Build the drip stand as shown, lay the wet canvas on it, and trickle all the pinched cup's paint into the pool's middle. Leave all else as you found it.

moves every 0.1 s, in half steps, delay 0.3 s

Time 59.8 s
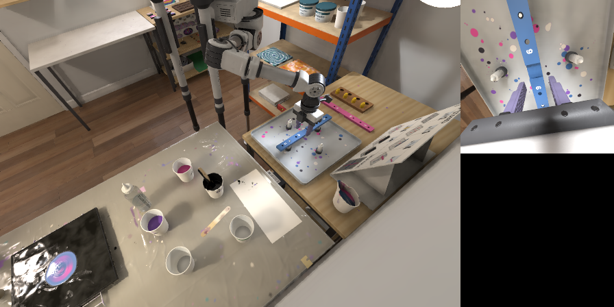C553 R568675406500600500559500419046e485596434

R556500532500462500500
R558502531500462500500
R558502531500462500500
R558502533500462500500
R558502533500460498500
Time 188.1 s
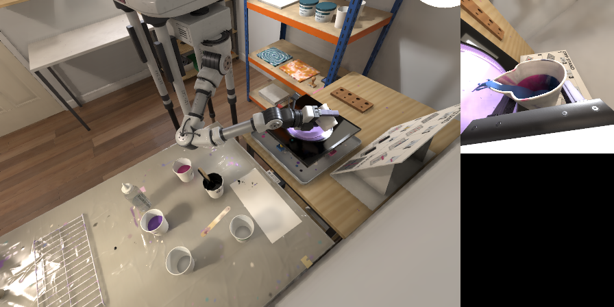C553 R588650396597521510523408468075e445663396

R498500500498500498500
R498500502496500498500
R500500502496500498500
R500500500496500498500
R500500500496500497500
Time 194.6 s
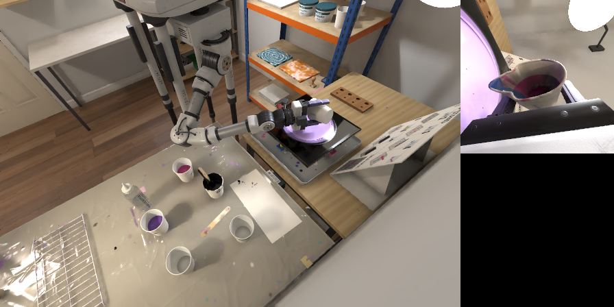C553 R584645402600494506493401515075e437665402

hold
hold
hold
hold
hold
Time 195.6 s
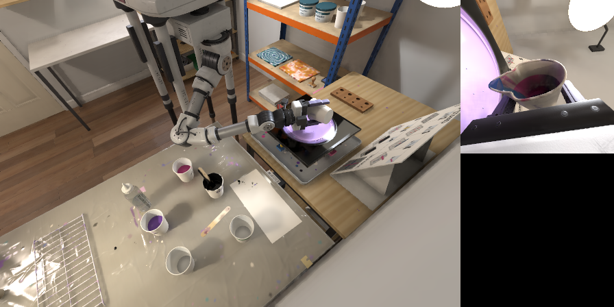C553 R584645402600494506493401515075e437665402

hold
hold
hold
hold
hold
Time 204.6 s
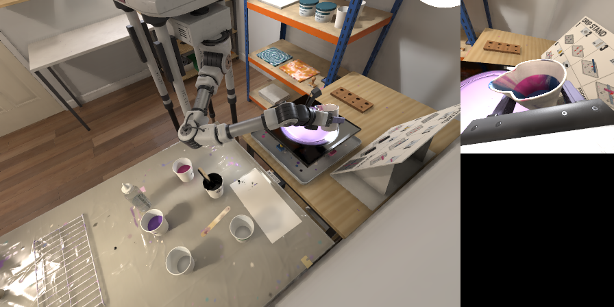C553 R589646392584545531550458425075e454648386

R513522388519514510500
R513524388519514510500
R513524388519516510500
R513526388519516508500
R513530390519516510500
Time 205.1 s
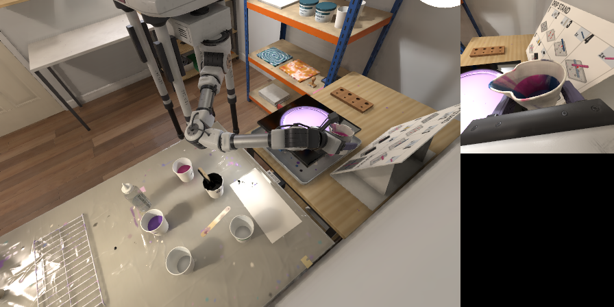C553 R591649364584546529543477413075e461646383

R512538396519516510500
R512560412515512508500
R508584433509510505500
R505602461504506503500
R502608484
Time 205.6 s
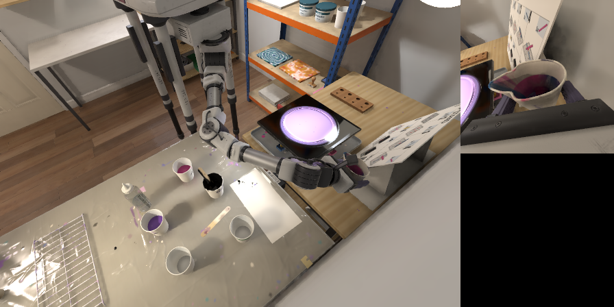C553 R594658335584548527532497405075e476642380

R502594496
R500570500
R500538500
R500514500
hold
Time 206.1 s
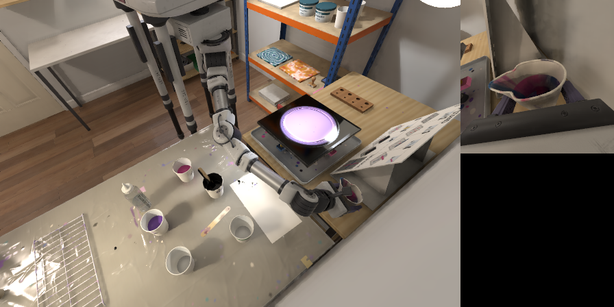C553 R594682328584549526529501404075e487648382

hold
R500500500
R500504500
R500508500
R500512500
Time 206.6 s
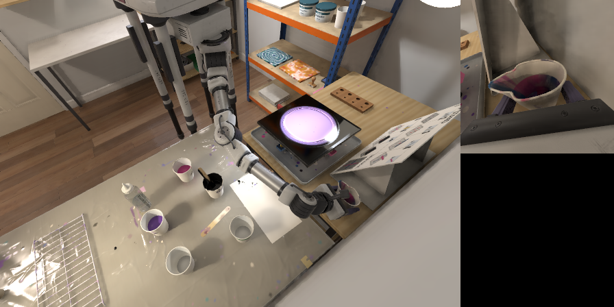C553 R594686328583549526529501404075e488650383

R500512500
R500512500
R500510498
R500498500
hold
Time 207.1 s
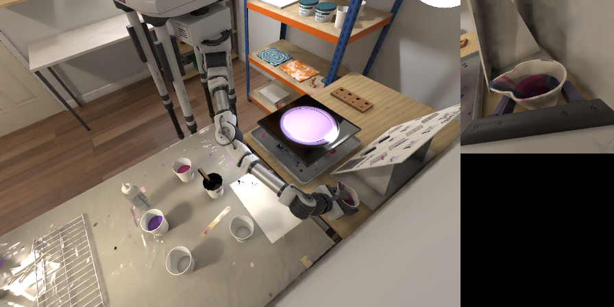C553 R594688328583549526529501404075e489651383

R500496500500500500497
hold
hold
hold
R500498500500500498535
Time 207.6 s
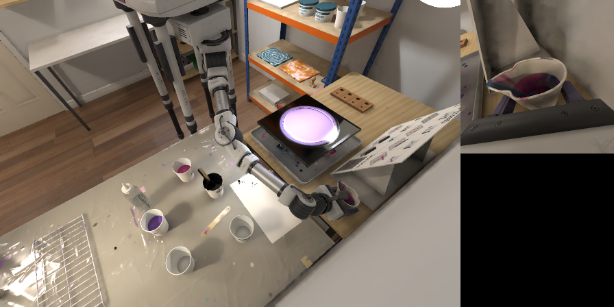C553 R594688328583549526529501404075e489651383

hold
R500500498
hold
hold
hold
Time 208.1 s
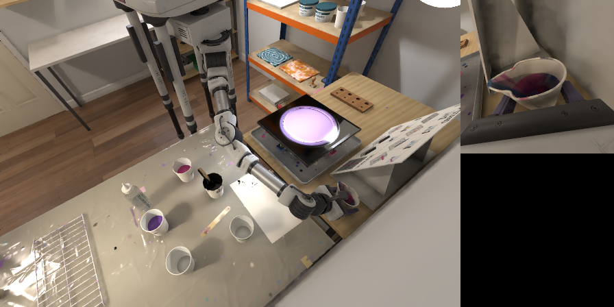C553 R594688328584548526529500404074e489651384

hold
hold
R492496497
R473484491
R456474487
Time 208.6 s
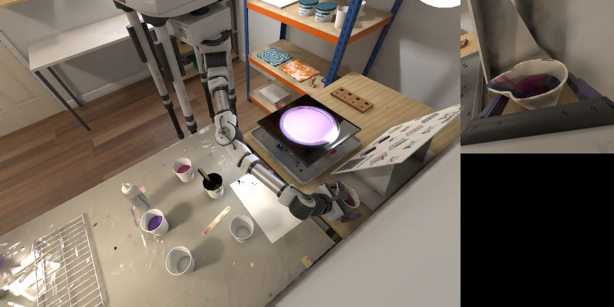C553 R594688328584548526529500404110e489651384

R450470486
R450468484
R452466484
R450458484
R448444484
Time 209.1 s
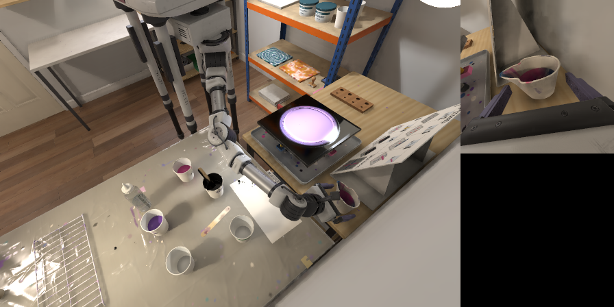C553 R585682326584548525529500404110e482650383

R450438484
R458446487
R471462491
hold
R498496498
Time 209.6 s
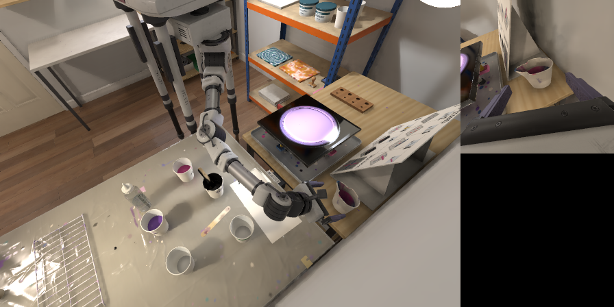C553 R572669321584548525529500404110e473646381

hold
hold
hold
hold
hold
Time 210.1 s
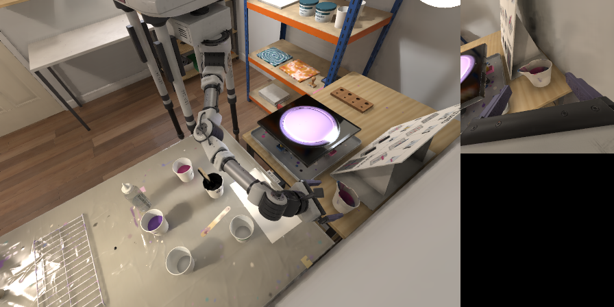C553 R569666321584548525529501404110e471643381

hold
hold
hold
hold
hold
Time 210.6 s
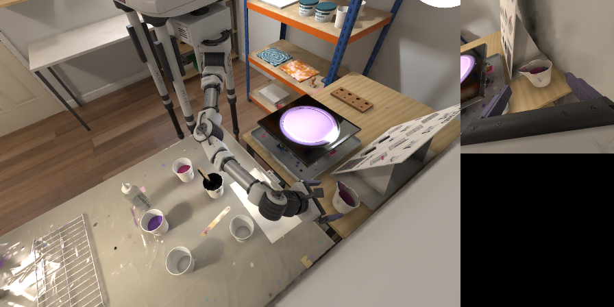C553 R569666321584548526529500404110e471643381

hold
hold
hold
hold
hold
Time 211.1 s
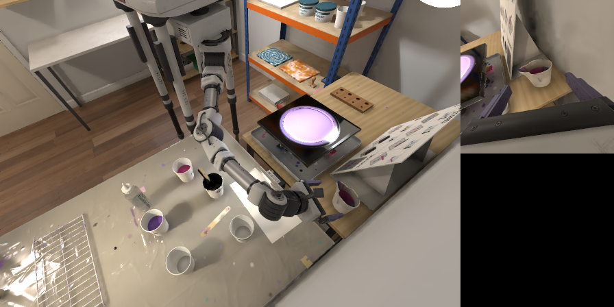C553 R569666321584548526529500404110e471643381

hold
hold
hold
hold
hold
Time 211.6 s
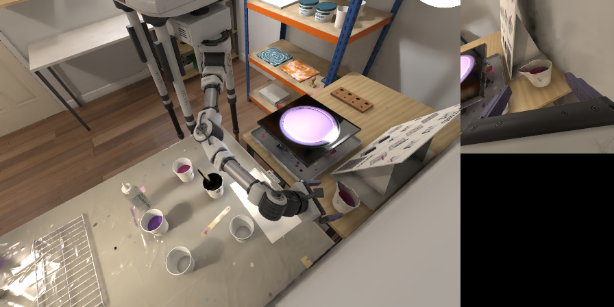C553 R569666321584548526529500404110e471643381

done
